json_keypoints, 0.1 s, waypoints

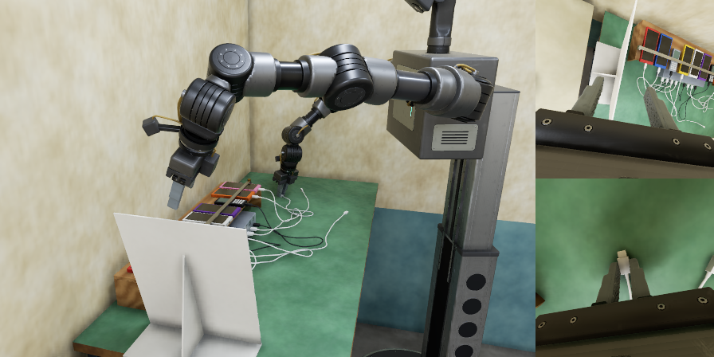R 482 -533 16, 20 -22 -95, -73 -68 0, 15. L 711 516 424, 33 -36 -87, -27 -92 28, 60. Base. Camera 543 1330 732, 0 -94 -33, -100 0 0
{"right": {"points": [457.7, -506.8, 130.8, 494.8, -521.3, 16.3, 469.1, -545.2, 16.4]}, "left": {"points": [670.5, 559.4, 528.2, 699.8, 479.4, 434.7, 721.5, 553.0, 412.6]}, "base": [0.0, 0.0, 0.000]}

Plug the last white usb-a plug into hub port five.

{"right": {"points": [457.6, -506.8, 145.8, 489.3, -526.5, 31.3, 474.6, -540.1, 31.3]}, "left": {"points": [670.4, 558.5, 528.4, 700.2, 479.2, 434.5, 721.8, 553.0, 413.0]}, "base": [0.0, 0.0, -0.001]}
